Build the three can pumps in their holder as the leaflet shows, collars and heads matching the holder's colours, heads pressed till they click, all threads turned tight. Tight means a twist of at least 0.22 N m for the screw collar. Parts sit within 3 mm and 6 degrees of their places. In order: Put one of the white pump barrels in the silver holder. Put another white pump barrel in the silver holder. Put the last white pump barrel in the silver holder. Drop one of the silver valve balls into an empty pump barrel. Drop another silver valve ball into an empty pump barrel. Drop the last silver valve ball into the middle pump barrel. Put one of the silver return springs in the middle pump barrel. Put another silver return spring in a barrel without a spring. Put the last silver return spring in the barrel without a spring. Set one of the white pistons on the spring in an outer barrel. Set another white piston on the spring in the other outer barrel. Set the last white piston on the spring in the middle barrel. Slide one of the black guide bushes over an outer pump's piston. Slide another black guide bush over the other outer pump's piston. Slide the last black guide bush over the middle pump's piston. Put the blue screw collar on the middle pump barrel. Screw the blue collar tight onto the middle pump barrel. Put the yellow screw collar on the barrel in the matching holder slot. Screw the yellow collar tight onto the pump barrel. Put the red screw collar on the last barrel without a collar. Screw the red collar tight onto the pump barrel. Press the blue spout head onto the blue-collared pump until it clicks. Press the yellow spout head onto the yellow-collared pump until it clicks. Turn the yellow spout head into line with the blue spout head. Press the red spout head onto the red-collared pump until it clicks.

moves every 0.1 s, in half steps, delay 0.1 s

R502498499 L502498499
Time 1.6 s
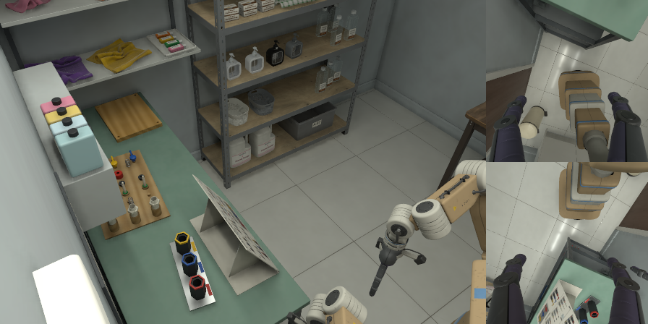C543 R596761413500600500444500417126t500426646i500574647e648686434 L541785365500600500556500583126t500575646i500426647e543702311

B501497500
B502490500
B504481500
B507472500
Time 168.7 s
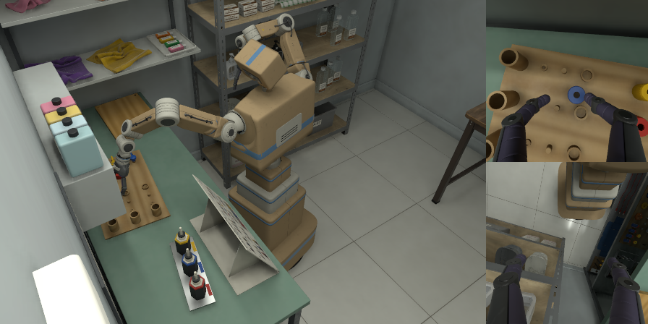C543 R498792725500600500431500427126t500426646i500574647e549722746 L354830564469592476438500579054t500536646i500465647e422733574

L499520504
hold
hold
L503496500500502500500
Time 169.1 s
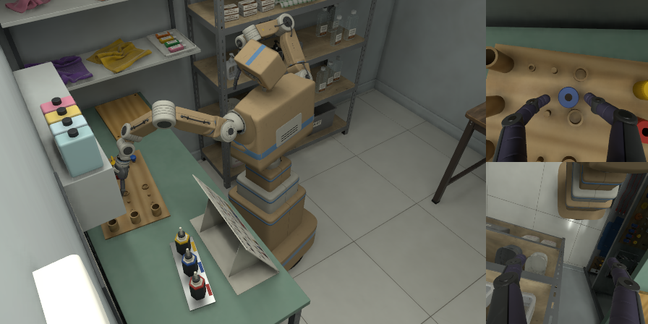C543 R498792725500600500431500427126t500426646i500574647e549722746 L351835566467591476441500581054t500536646i500465647e419736576

hold
hold
hold
L503500500
L503510500
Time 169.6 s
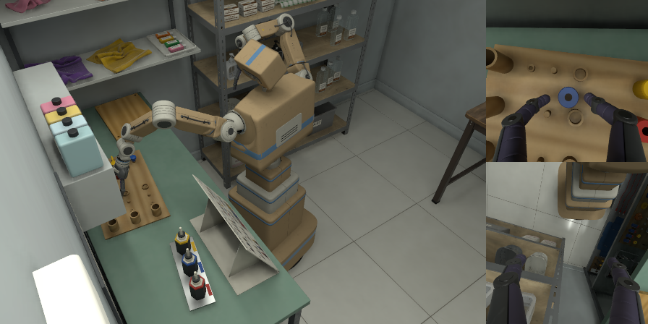C543 R498792725500600500431500427126t500426646i500574647e549722746 L351835566467591476441500581054t500536646i500465647e419736575

L502522501
L502534501
L500534500t500495500i500505500
L500524500
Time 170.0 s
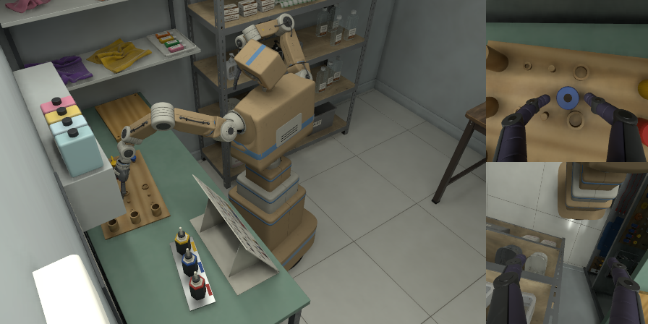C543 R498792725500600500431500427126t500426646i500574647e549722746 L351840566467592476441500581054t500536646i500465647e417739575

L502512501t500495500i500506500
Lt500495500i500506500
Lt500495500i500506500
Lt500495500i500506500
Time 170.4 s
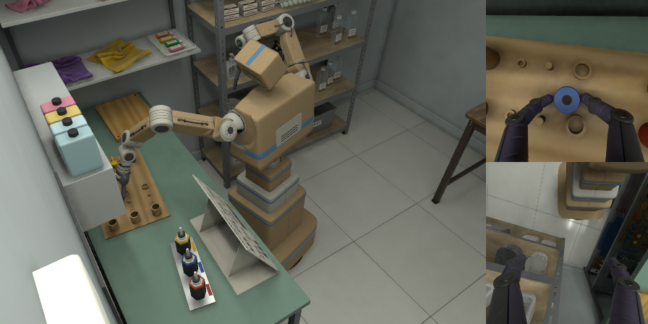C543 R498792725500600500431500427126t500426646i500574647e549722746 L351844566467591476441500581041t500529646i500471647e416742575

Lt500496499i500507498
Lt500487496i500520493
Lt500479492i500532487
L503488500t500476490i500534484
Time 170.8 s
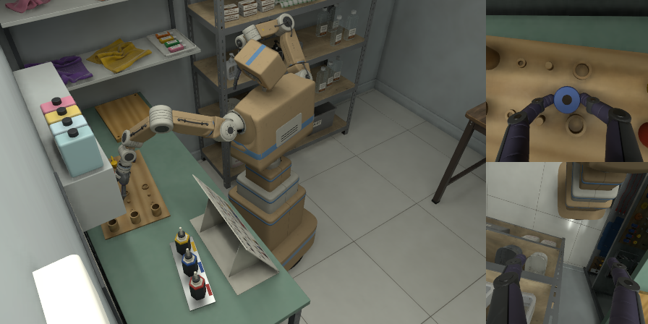C543 R498792725500600500431500427126t500426646i500574647e549722746 L351844566467591476441500581036t500527646i500474647e416742575

L504472498t500475490i500535484
L513450490502494501500t500476491
L529430474504486501500
L546432455507476498500
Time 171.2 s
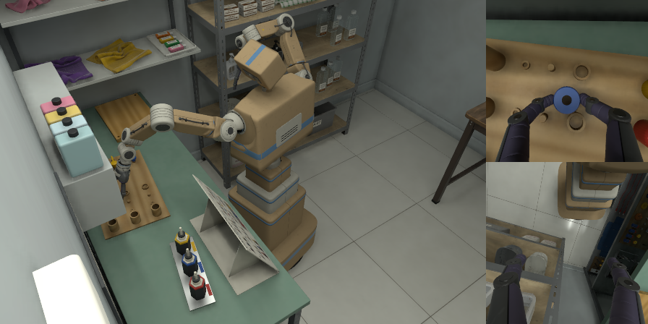C543 R498792725500600500431500427126t500426646i500574647e549722746 L351841566467591476441500581034t500526645i500475646e418739575

L559448440508470496500
L564464433508466493500
L567470433508464493500
L567470433507464495500
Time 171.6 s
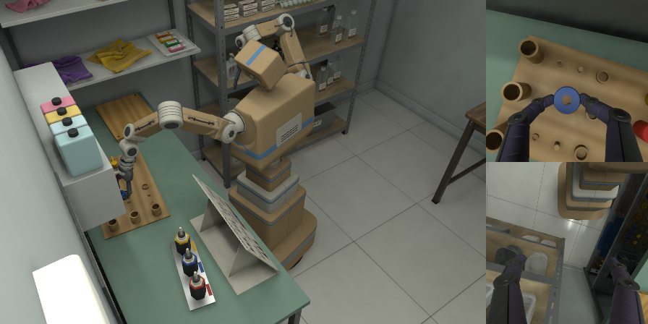C543 R498792725500600500431500427126t500426646i500574647e549722746 L363829554474593476426497567034t500526645i500475646e428731567

L570472433507464495500
L569470430504462495500
L568472432504462495500
L567470433504464495500
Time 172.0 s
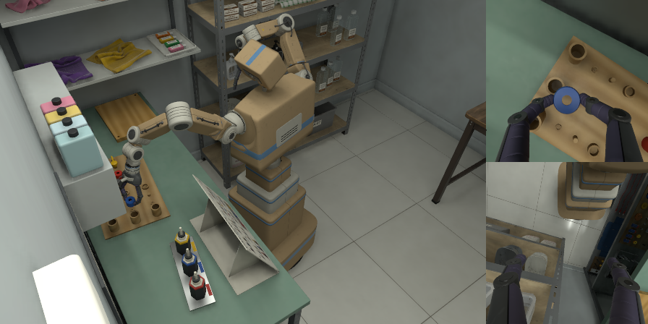C543 R498792725500600500431500427126t500426646i500574647e549722746 L377823540483595475411496545034t500526645i500475646e437728561

L568470432504464495500
L568470432501464496500
L568472432501464496500
L568470432499462494500
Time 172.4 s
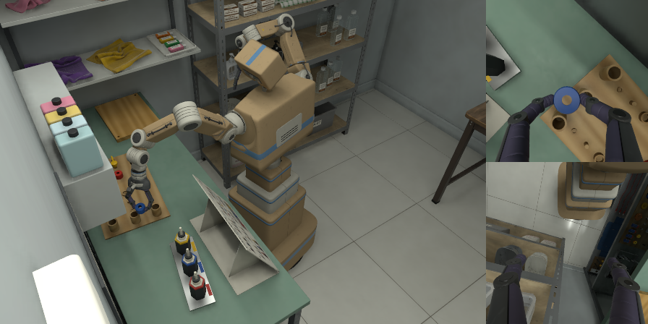C543 R498792725500600500431500427126t500426646i500574647e549722746 L390818526492596474402498520034t500526645i500475646e446725557

L570472433498462496500
L567472433498464496500
L568470432498464496500
L567470433495464496500
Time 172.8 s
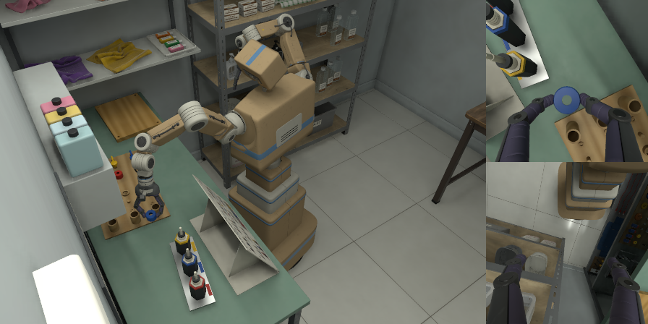C543 R498792725500600500431500427126t500426646i500574647e549722746 L403813514501596473400500497034t500526645i500475646e451724555

L568472434495464496500
L566472435495464496500
L568472432493464497500
L568472432493464497500
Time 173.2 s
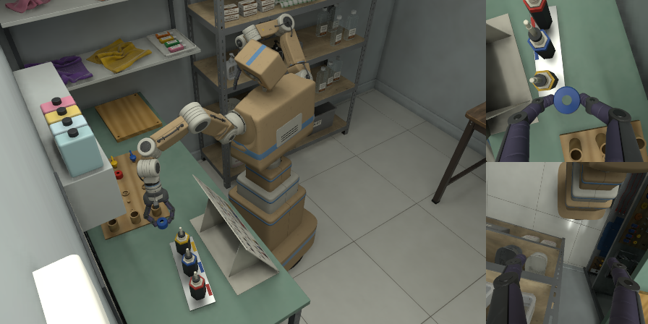C543 R498792725500600500431500427126t500426646i500574647e549722746 L418807498512596473405502468034t500526645i500475646e452725554

L570472433493464497500
L566472435491466495500
L567472433488466496500
L562482439490468497500
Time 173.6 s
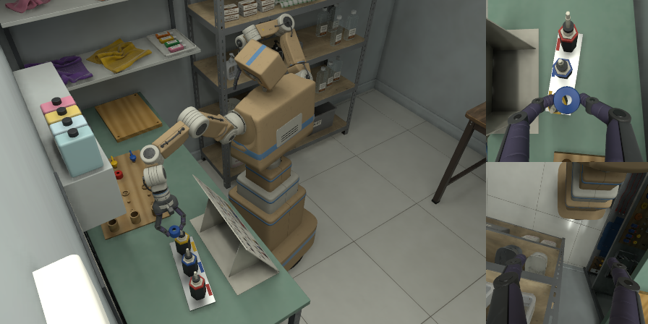C543 R498792725500600500431500427126t500426646i500574647e549722746 L432802484521594473417502445034t500526645i500475646e450728551

L551500449491472498500
L536516465493482497500
L519522482496492499500
L505518497497498500500
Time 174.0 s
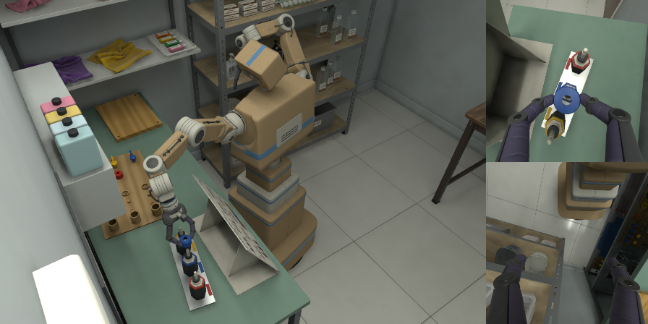C543 R498792725500600500431500427126t500426646i500574647e549722746 L443802473528592472429500429034t500526645i500475646e447735546

hold
hold
hold
hold
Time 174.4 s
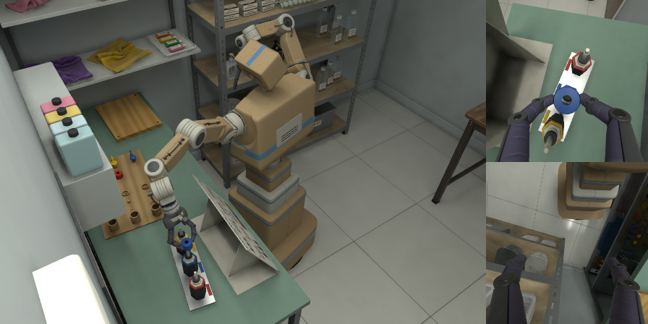C543 R498792725500600500431500427126t500426646i500574647e549722746 L443804472528592471430499429034t500526645i500475646e448736545

hold
L504500498
L504506498501500498500
L503514497
L501522498
L501532498
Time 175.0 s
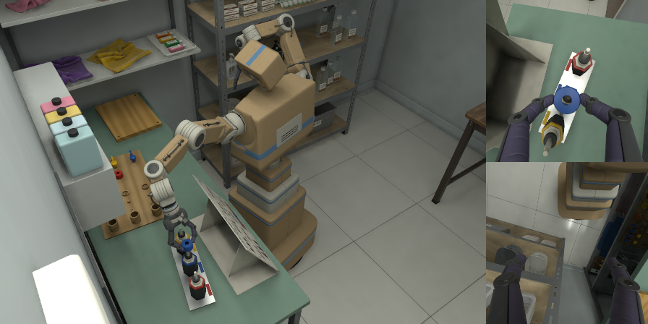C543 R498792725500600500431500427126t500426646i500574647e549722746 L443806472529591472430500429034t500526645i500475646e447737545

L503542500
L502544501
L502536501
L502528501
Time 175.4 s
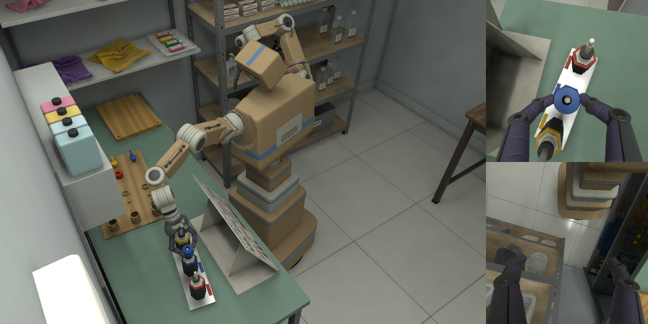C543 R498792725500600500431500427126t500426646i500574647e549722746 L443814471529591472430500429034t500526645i500475646e448740542

L504518501
L504508501
L503500500
L503498500
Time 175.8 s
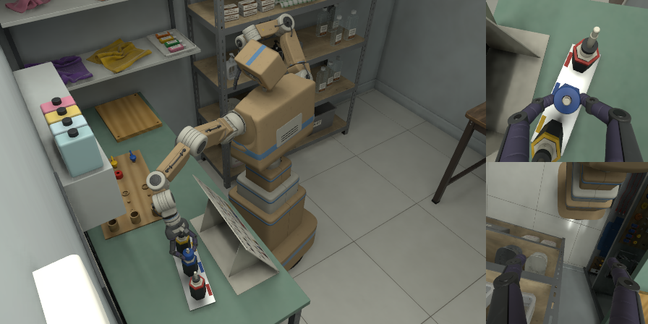C543 R498792725500600500431500427126t500426646i500574647e549722746 L443819472529591472430500429034t500526645i500475646e449742541

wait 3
Lt500488496i500519494
Lt500500499i500501500
Lt500502500i500498500
Lt500503500i500496500
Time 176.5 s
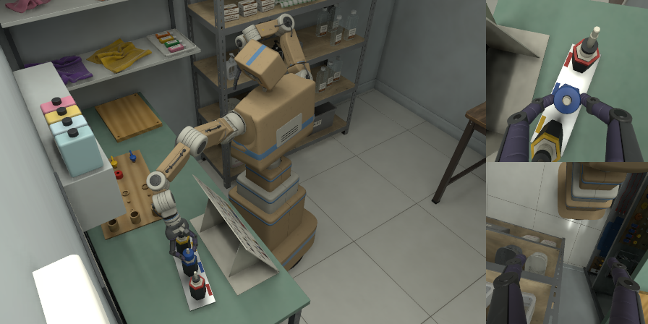C543 R498792725500600500431500427126t500426646i500574647e549722746 L443819472529591472430500429037t500527645i500474647e449742541

Lt500506500i500493500
Lt500506500
Li500496500
Lt500501501i500499500
